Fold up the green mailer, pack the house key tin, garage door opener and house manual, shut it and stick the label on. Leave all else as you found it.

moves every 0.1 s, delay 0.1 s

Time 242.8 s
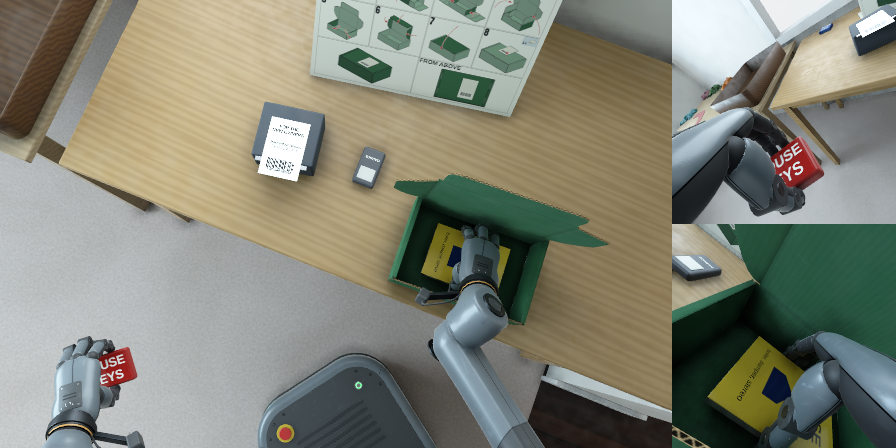C581 R562776277501600504531496595096t517482620i529605623m506603625r482603621e584701172 L408744227498600508530509405050t516488624i526422625m506421625r485421621e416694110

R500506500i501494502r500494501 Li501511499r498502500
R500506500i501494502r500494501 Li501511499r498502500
R500505500i501493502r500494501 Li501511499r498502500
R500501500i501493502r500494501 Li501511498r498502500
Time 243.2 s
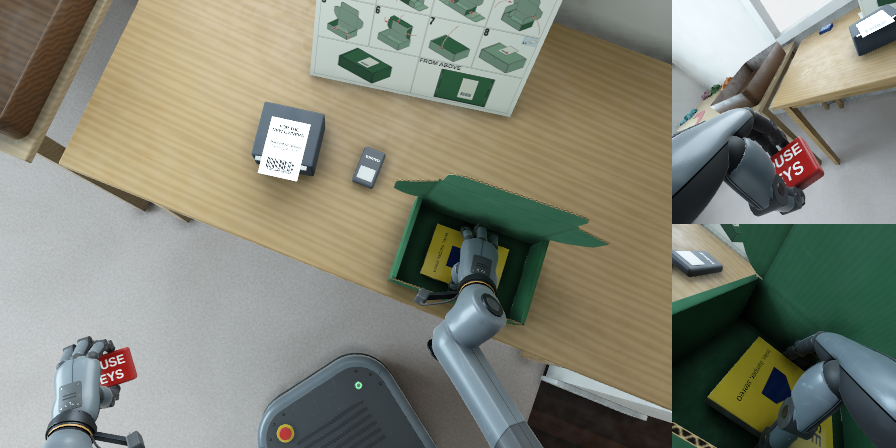C581 R562778277501600504531496595096t517482620i529606623m506603625r482603621e583702172 L408744227498600509530509405050t517488624i526421625m506421625r485421621e416694110

Ri501494502r500494501 Li501511498r498502500
Ri501494501r500495501 Li501511498r498502500
Ri501494502r500495501 Li501511499r498502499
Ri501494502r500494501 Li501511499r498502499
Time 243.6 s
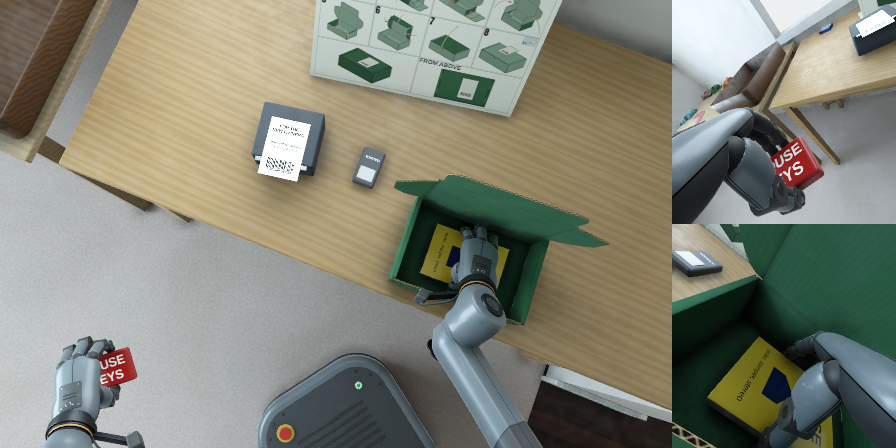C581 R562778277501600504531496595096t517482620i529605623m506603625r482603621e583702172 L408744227498600508530509405050t517488624i526422625m506421625r485421621e416694110

Ri501494502r500494501 Li501511499r498502500
Ri501494501r500495501 Li501511499r498502500
Rt500507503i501497501m500497501r500498501 Li501511499r498502500
Rt500499500i500501500m500501500r500501500 Li501511498r498502500
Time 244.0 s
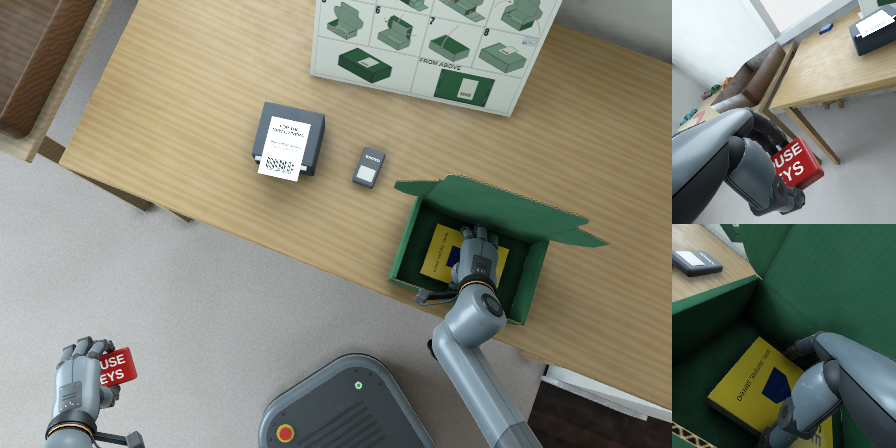C581 R562778277501600504531496595096t517482620i529605623m506603625r482603621e583702172 L408744227498600509530509405050t517488624i526421625m506421625r485421621e416694110

Ri500501500 Li501511498r498502500
Rt500497499i500502499m500502500r500502500 Li501511498r498502500
Rt500497498i500503498m500503499r500503500 Li501511499r498502500
Rt500498499i500502499m500504499r500504499 Li501511499r498502500
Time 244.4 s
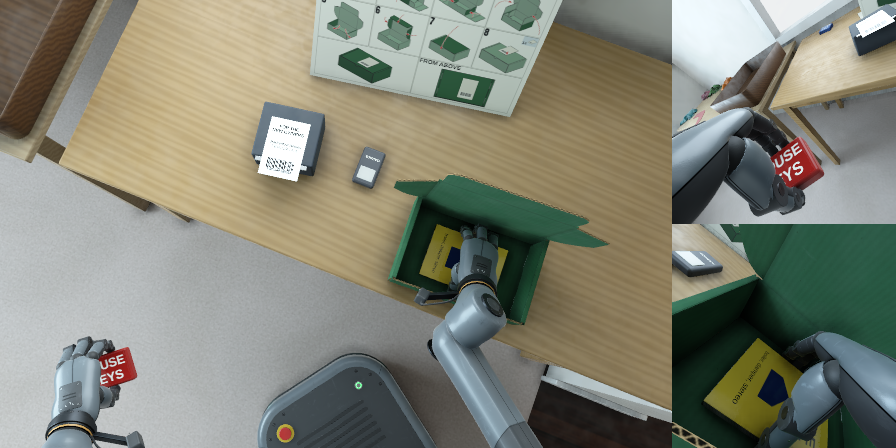C581 R562778277501600504531496595096t517481619i529607623m506605625r482605621e583702172 L408744227498600509530509405050t517488624i526422625m506421625r485421621e416694110

Rt500501500m500505498r500505498 Li501511499r498502500
Li501511499r498502500
Rt500503501i500501500 Li501511499r498502500
Rt500503501 Li501511498r498502500
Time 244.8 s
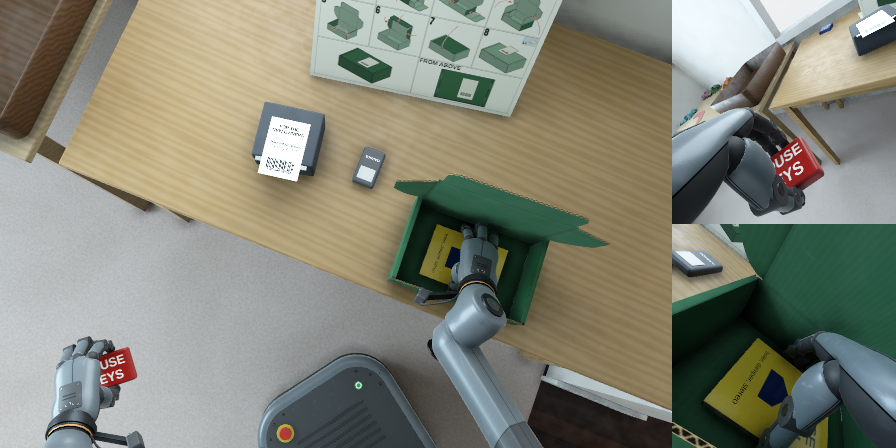C581 R562778277501600504531496595096t517481619i529609622m506610623r482610620e583702172 L408744227498600509530509405050t517488624i526421625m506421625r485421621e416694110

Li501511498r498502500
Li501511498r498502500
Li501511499r498502500
Li501511499r498502500
Li501511499r498502499
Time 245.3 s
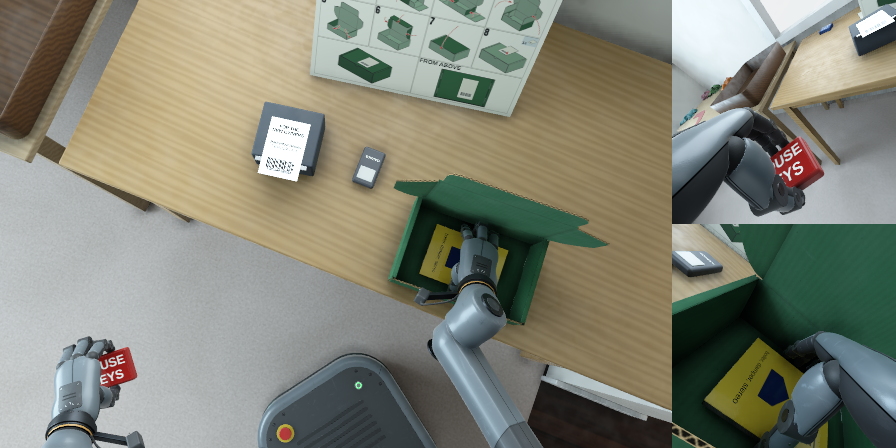C581 R562778277501600504531496595096t517483620i529610622m506610623r482610619e583702172 L408744227498600509530509405050t517488624i526421625m506421625r485421621e416694110

R500500499 Li501511499r498502499
R500496499 Li501511499r498502500
R500491500 Li501511498r497501500
R500485500 Li501511498r497502500
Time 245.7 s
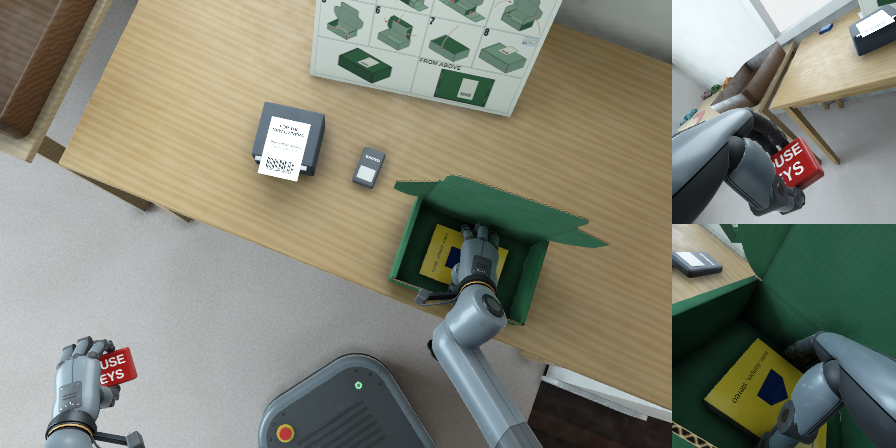C581 R562776277501600504531496595096t517483620i529610622m506610623r482610619e583701172 L408744227498600509530509405050t517488624i526421625m506421625r485421621e416694110

R501479500 Li501511498r497502500
R500473500 Li501511499r497502500
R500467499 Li501511499r497502500
R497463492e511488490 Li501511499r497502500
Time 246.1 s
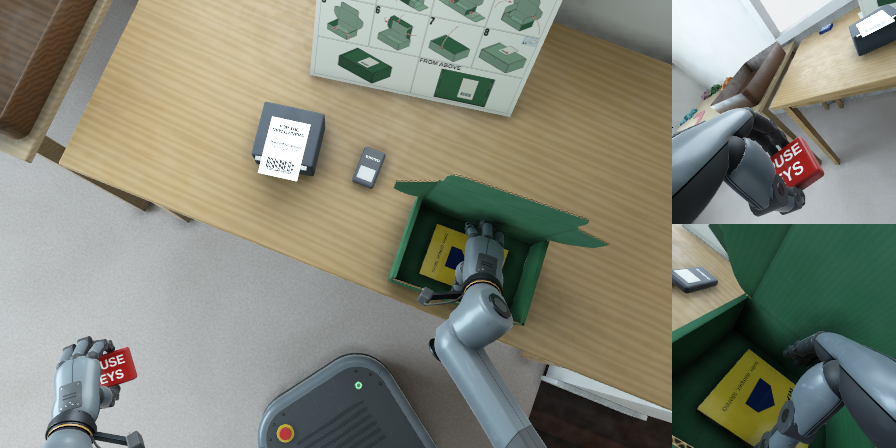C581 R562766277501600504531496595096t517483620i529610622m506610623r482610619e586698169 L408744227498600509530509405050t517488624i526421625m506421625r485421621e416694110

R494463483e510485484 Li501511499r497502500
R495473484 Li501511499r497502500
R498489492 Li501511498r497502500
Li501511498r497502500
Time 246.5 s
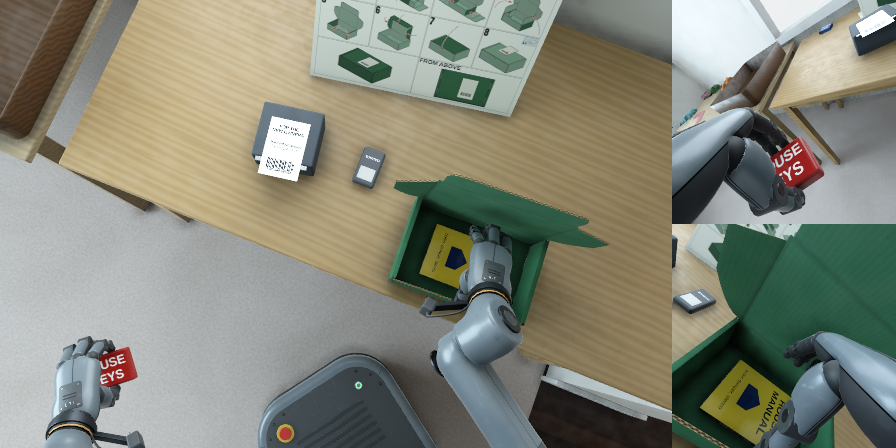C581 R561752272501600504531496595096t517483620i529610622m506610623r482610619e589694165 L408744227498600509530509405050t517488624i526421625m506421625r485421621e416694110

Li501511498r497502500
Li501511499r497502500
R500501500 Li501511499r497502500
Li501511499r497502500
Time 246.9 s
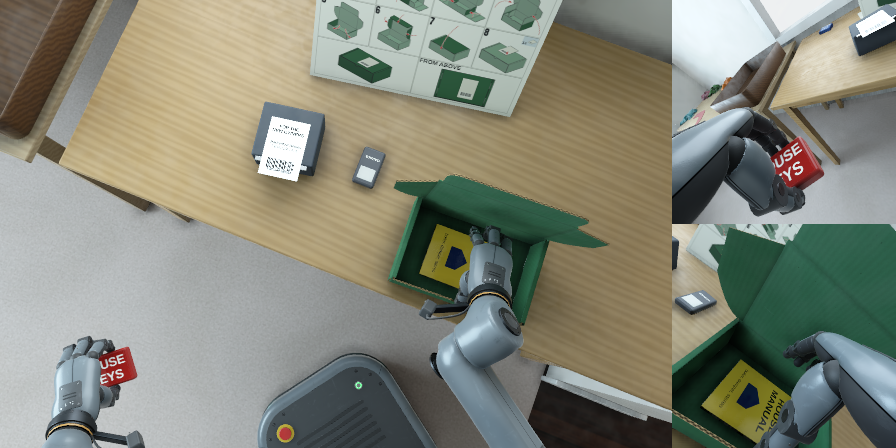C581 R560752271501600504531496595096t517483620i529610622m506610623r482610619e589694164 L408744227498600508530509405050t516488624i526422625m506421625r485421621e416694110

Li501511499r497502500
R500501500 Li501511498r497502500
Li501511498r497502500
Li501511498r497502500
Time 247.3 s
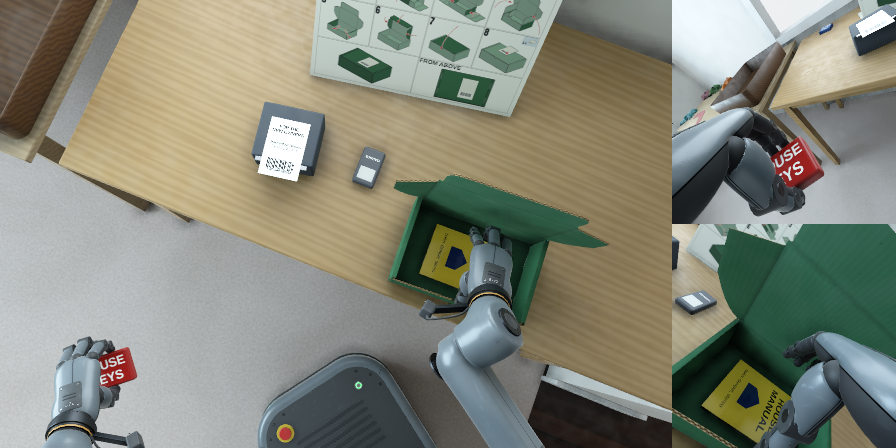C581 R560752271501600504531496595096t517483620i529610622m506610623r482610619e589694164 L408744227498600509530509405050t517488624i526421625m506421625r485421621e416694110

Li501511499r498502500
Li501511499r498502500 B500500499
Li501511499r498502500 B499500494
Li501511499r498502500 B499500484
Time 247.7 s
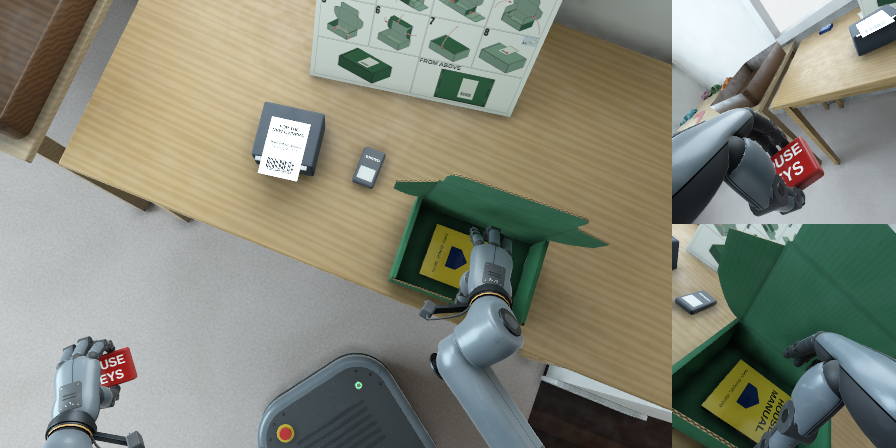C581 R560752271501600504531496595096t517483620i529610622m506610623r482610619e589694164 L408744227498600509530509405050t517488624i526421625m506421625r485421621e416694110

Li501511499r498502500 B498500472
R501501499 Li501511498r498502500 B497500461
L501501501i501511498r498502499 B496500451
Li501511498r498502499 B495500443
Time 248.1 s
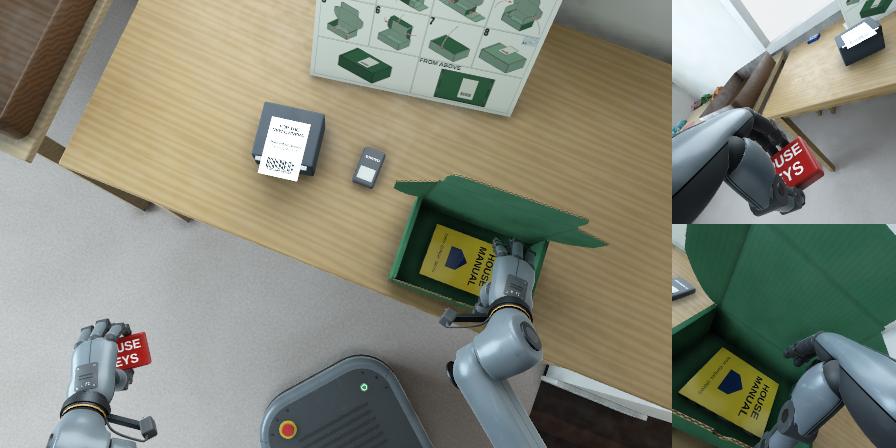C581 R571752265501600503540496592096t517483620i529610622m506610623r482610619e590694158 L415744235499600509522509403050t516488624i526422625m506421625r485421621e413694116

R501501500 L501500500i501511499r498502500 B495500437
L501500500i501511499r497501500 B494500431
Li501511499r497502500 B494500426
Lt501479497i501511499r497502500 B494500422
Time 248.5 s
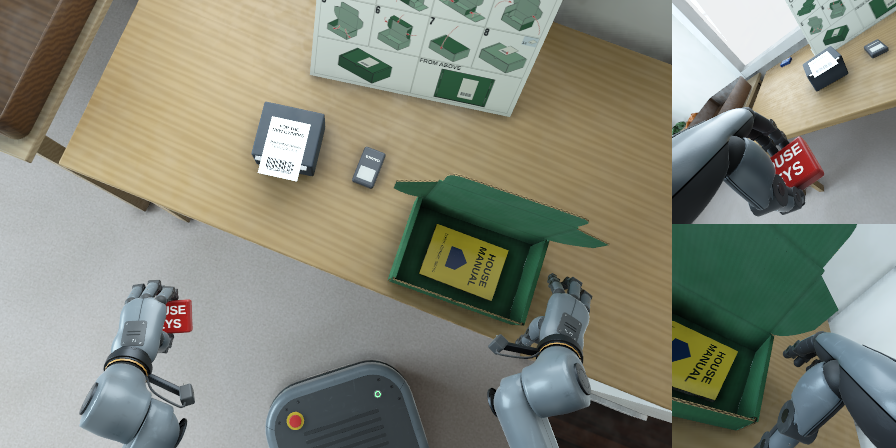C581 R593752249502600503557496582096t517483620i529610622m506610623r482610619e590694141 L434744251500600509502509400050t517488624i526421625m506421625r485421621e409694133

R501501499 Li501511499r497502500 B494501420
Li501511498r497502500 B493501420
Li501511498r497502500 B493501421
Lt502479497i501511498r497502500 B494501425
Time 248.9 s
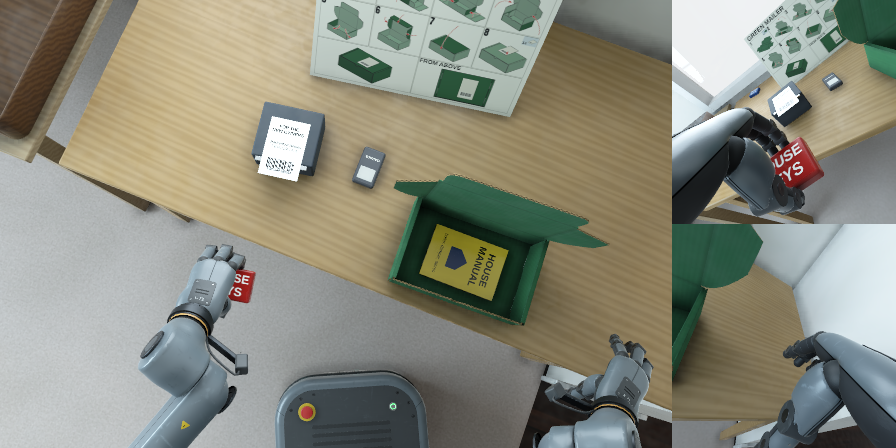C581 R614752225503600503575496566096t517483620i529610622m506610623r482610619e585693121 L460744264502600508478509403050t516488624i526422625m506421625r485421621e408694156

Li501510499r497502500 B494501428
Li501510499r497502500 B495501434
Li501510499r497502500 B495500441
R499502501 Li501511499r497502500 B496500450
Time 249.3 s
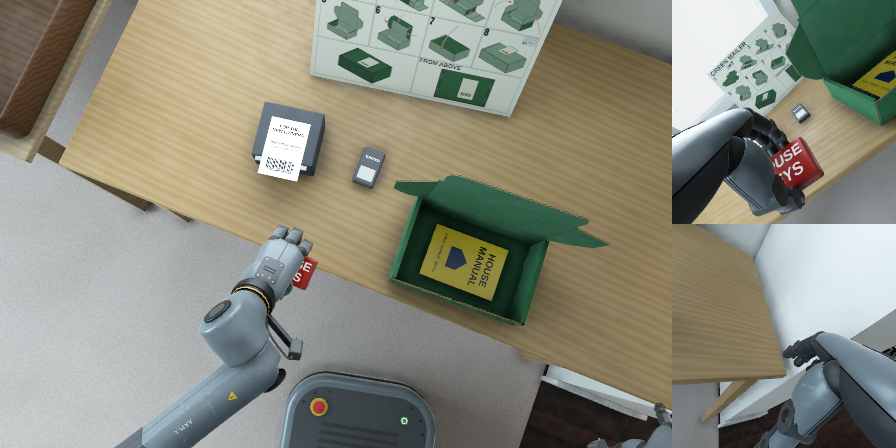C581 R628752199503600502587496549096t517483620i529610622m506610623r482610619e577693103 L486744271504600508458509410050t516488624i526421625m506421625r485421621e412694177

Li501511499r497502500 B497500459
Li501511498r497502500 B498500468
R500501501 Li501511498r497502500 B498500478
L499501500i501511498r497502500 B499500489
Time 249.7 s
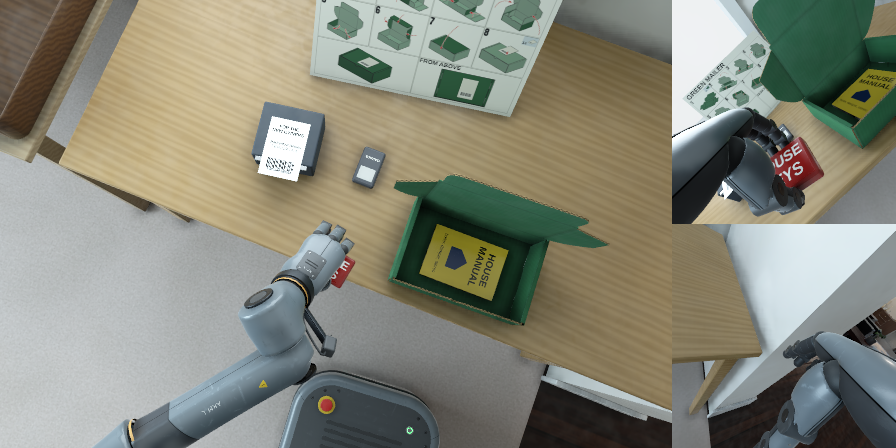C581 R633752185503600502592496538096t517483620i529610622m506610623r482610619e571694094 L500744272505600507448509415050t516488624i526422625m506421625r485421621e416694189

L498501500i501510499r497502500
Li501510499r497502500
R500501501 Li501510499r497502500
Li501511499r497502500
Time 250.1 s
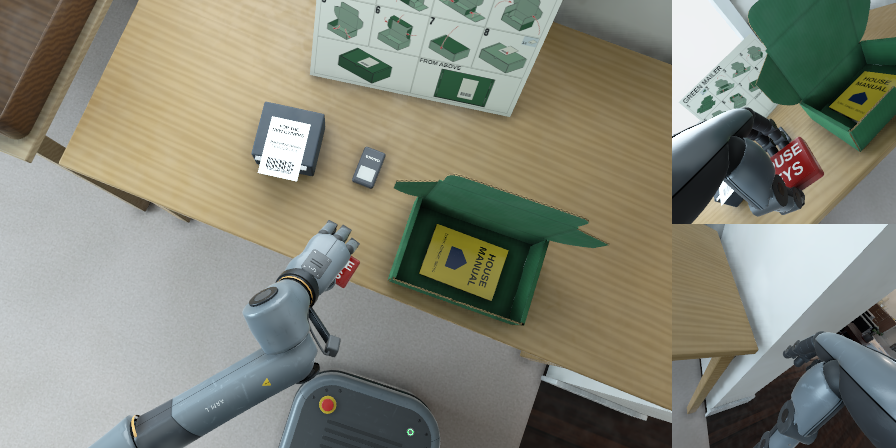C581 R633752184503600502593496537096t517483620i529610622m506610623r482610619e570694093 L501744272505600507447509416050t516488624i526421625m506421625r485421621e417694190

R500501500 Li501511499r497502500
Li501511499r497502500
Lt503479497i501511498r497502500
Li501511498r497502500
Li501511498r498502500
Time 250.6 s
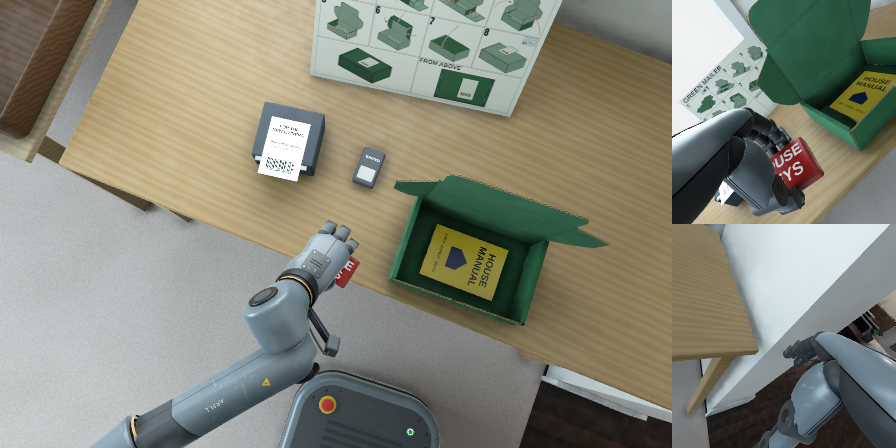C581 R633752184503600502593496537096t517483620i529610622m506610623r482610619e570694093 L501744272505600507447509416050t517488624i526422625m506421625r485421621e417694190

Rt500501500i500499500m500499500r500499500 Lt502479497i501511499r498502500
R499497507500495500500t500506503i499491503m500493502r501494502 L508501501500499500500i501511499r498502500
R498490519501487499500t500511504i499487503m500488502r501488502 L521502502499498500500i501511499r498502499
R498486527502482499500t500511503i499490502m500489501 L530502504499497501500i501511499r498502499
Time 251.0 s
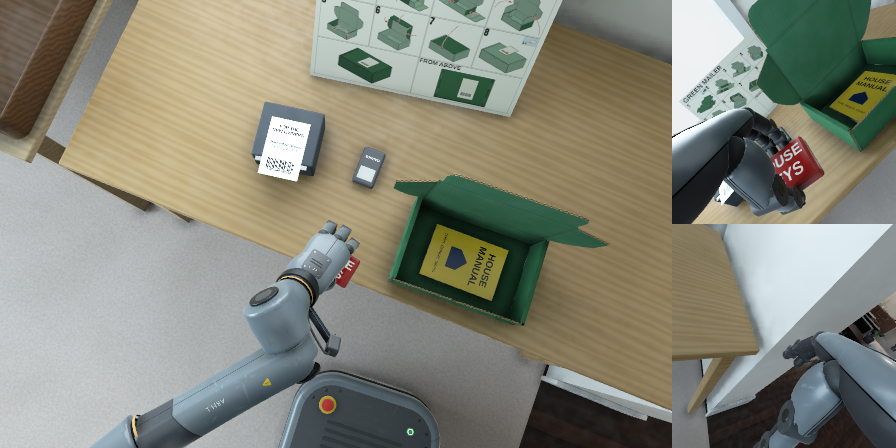C581 R633751185503600502592496540096t517485620i529607623m506608624r482608620e571694093 L502744272505600507448509415050t517488624i526421625m506421625r485421621e418695191

R498486529502481499500t500509501i499492500m500489500r501489500 L532503505499496501500i501511499r498502500
R498485529502481499500m500491500r501491500 L532502505499496501500t501479497i501511499r497501500
R497485528501482499500t500505500i500496500m500495500r500496500 L531502504499496501500i501511498r497501500
R497485529502481499500t500506500i500496500m500497500r500497500 L530502503499496501500i501511498r497502500
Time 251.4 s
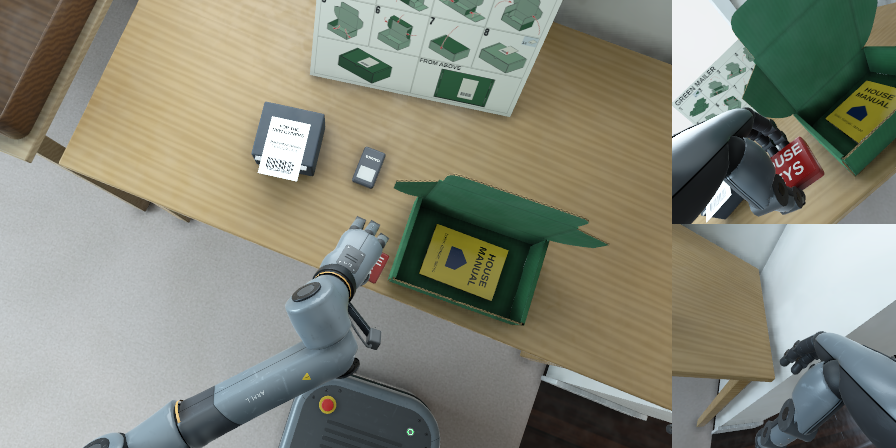C581 R632745197504600505577494563080t517497623i528594625m506594625r483594621e583693093 L515745274503600506452507412050t517488624i526421625m506421625r485421621e429702196

R497485529502481499500t500506501 L530503503499497501500i501511498r497502500
R498485528502481499500t500515501i499491501m500495500e540489508 L531503504499497500500i501510499r497502500
R498485528502481500500t500505500i500498500m500499500r500499500 L531503504498496500500i501510499r497502500
R497485528502481500500t500510500i500495500m500497500 L531502504499496501500i501511499r497502500
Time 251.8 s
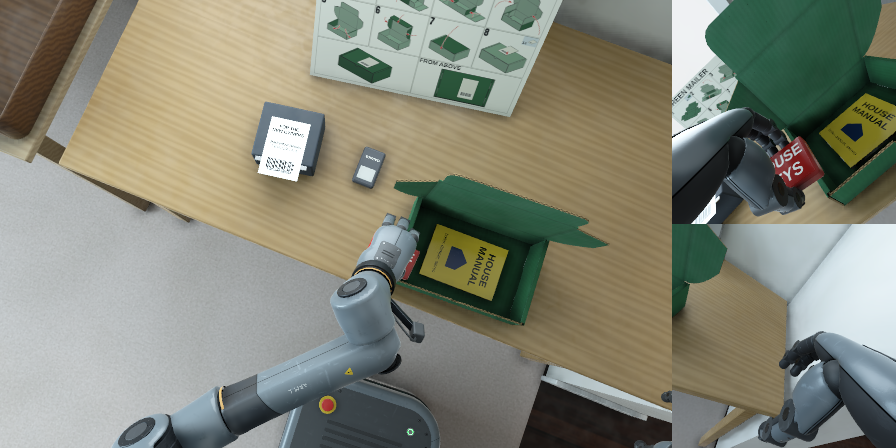C581 R630738210504600508556491583067t517505624i527589625m506590625r483591621e598690097 L529746276502600504457504410050t516488624i526422625m506421625r485421621e442707202

R497485529502482499500t500494499i500504499m500502500 L531502504499497501500i501511499r497502500
R497485528502482499500 L530502504499497501500i501511499r497502500
R497485528502481499500m500502500 L531502504499496500500i501511498r497502500
R498485528502481499500 L531502504499496500500i501511498r497502500e529497513
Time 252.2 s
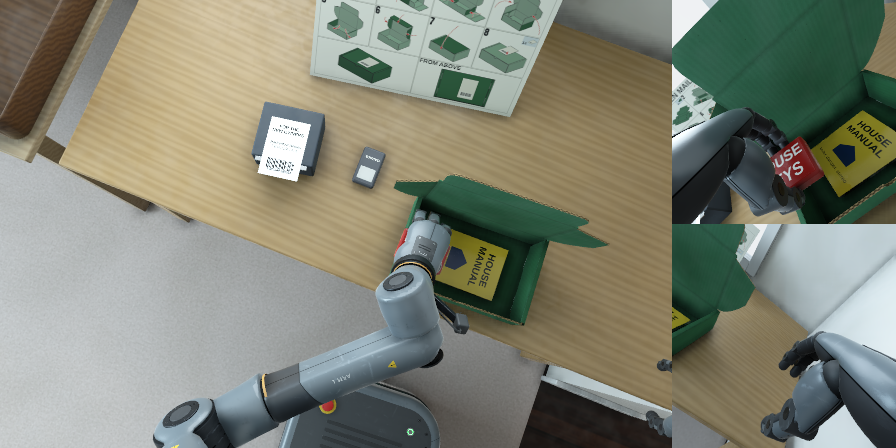C581 R629731222502599512530488595066t517507624i527589625m506590625r484590621e614685104 L542746278501600502462502408050t516488624i526421625m506421625r485421621e456709207

R498485528501481499500 L531502504499497500500i501511498r497502500
R498489521501486499500 L522502503499498501500t502479497i501510499r497502500
R499495509 L509502501i501510499r497502500
Li501511499r497502500
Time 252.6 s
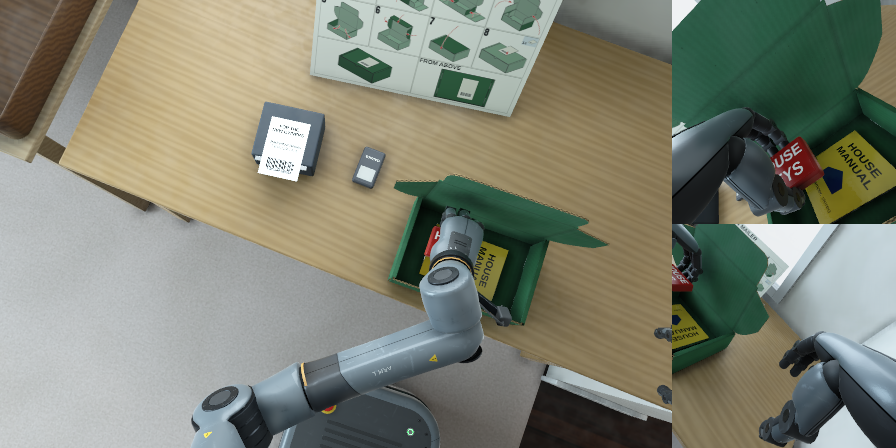C581 R628725233501599513504487599069t517504623i528590624m506590625r484590621e628676113 L554747280500600500466500406050t516488624i526422625m506421625r485421621e468707212

R498500499 Li501511499r497502500
Li501511499r497502500
Li501511498r497502500
L501501501i501511498r497502500
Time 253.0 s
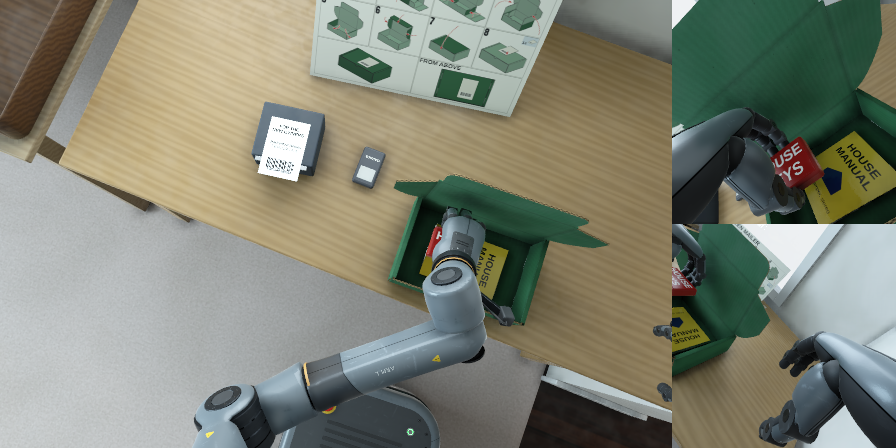C581 R627724233501599514503486599070t517504623i528590624m506590625r484590621e628676113 L554747279500600500467500406050t516488624i526421625m506421625r485421621e468707212

R501503501 Li501511498r497502500
Li501510499r498502500
Li501510499r498502500
Li501511499r498502500
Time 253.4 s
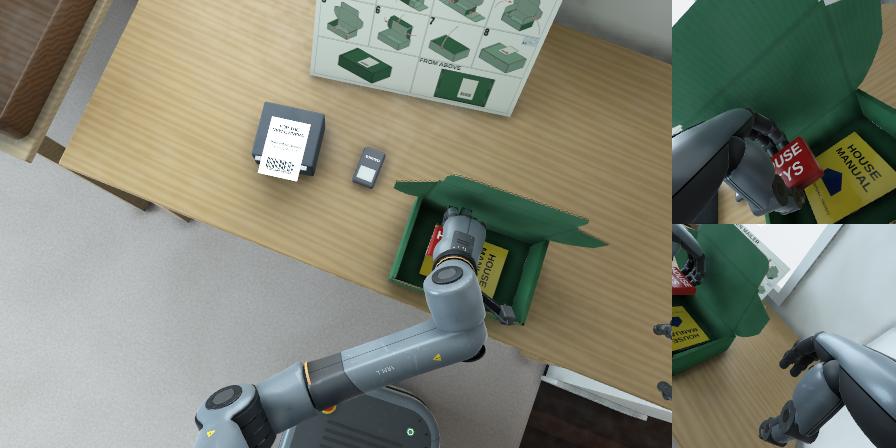C581 R628725234501599514504486599070t517504623i528590624m506590625r484590621e628677114 L555747280500600500467500406050t516488624i526422625m506421625r485421621e468707212

Li501511499r498502499
R500502500 L500501500i501511499r498502499
R500506500e501503500 L500505500i501511499r498502500e500505500
R500513500e501511500 L500513500i501511498r497502500e500513500
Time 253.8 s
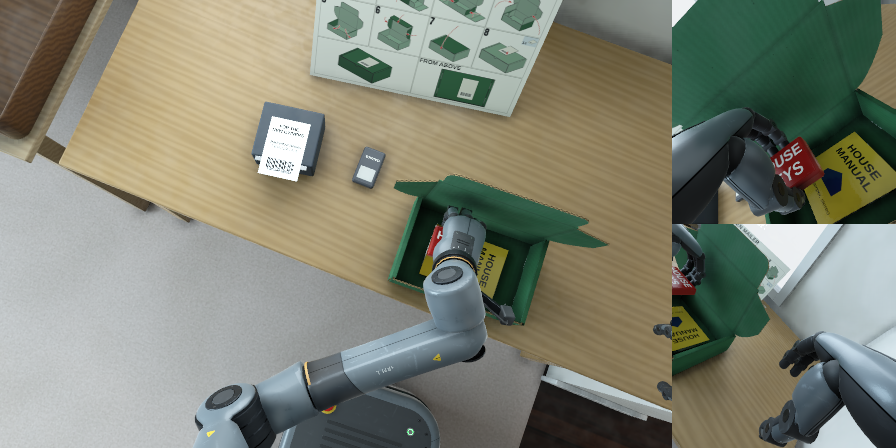C581 R628725234501599514504486599070t517504623i528590624m506590625r484590621e628677114 L555747280500600500466500406050t516488624i526421625m506421625r485421621e468708212

R500520500e501517500 L500521500i501511498r497502500e499519500
R500526500e500521500 L500526500i501511498r497502500e499521500
R500528500e500522500 L500527500i501510499r497502500e499521500
R499523500e501520500 L500523500i501510499r497502500e500521500
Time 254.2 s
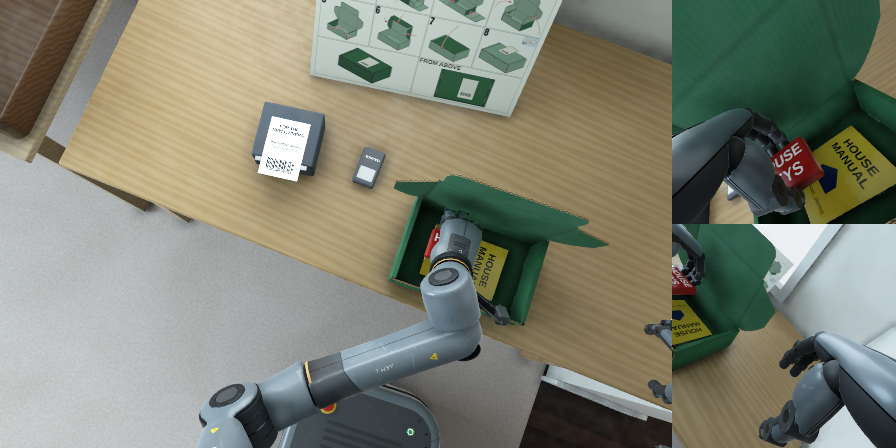C581 R628733234501599514504486599070t517504623i528590624m506590625r484590621e628684114 L555755280500600500466500406050t516488624i526422625m506421625r485421621e468715212

R499520500e501519500 L500520500i501511499r497502500e500521500
R500521500e501519500 L500521500i501511499r497502500e499521500
R500522500e501519500 L499522500i501511499r497502500e499521500
R500520500e502518500 L500520500i501511498r497502500e499520501
